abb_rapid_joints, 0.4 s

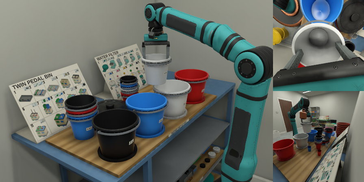R joints 16 -10 90 1 100 41, 516 -127 331, 0 1 -100, 83 55 1, 102. Camera -248 1043 722, 56 -74 -37, -80 -59 -4
MoveAbsJ [15.9,-10.2,89.8,0.6,100.5,40.7], vmax, fine, tool0;
g_MoveTo 102.1;

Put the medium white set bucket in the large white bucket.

MoveAbsJ [26.1,-11.8,93.7,0.1,97.9,29.1], vmax, fine, tool0;
g_MoveTo 106.9;
